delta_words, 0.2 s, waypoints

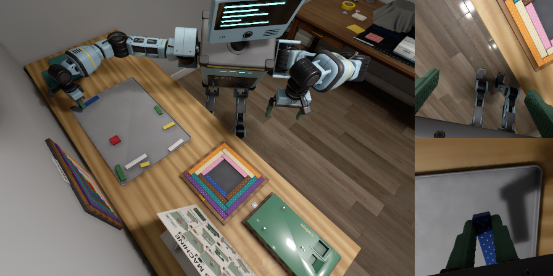R -638 880 750, 0 100 0, -76 0 65, 21. L 313 653 521, 0 100 0, -100 0 7, 110. Base. Camera 948, 2 85 53, 100 -3 0

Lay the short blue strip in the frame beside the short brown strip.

R right 50 near 20 tipright 1 close 8 L right 0 B500499500
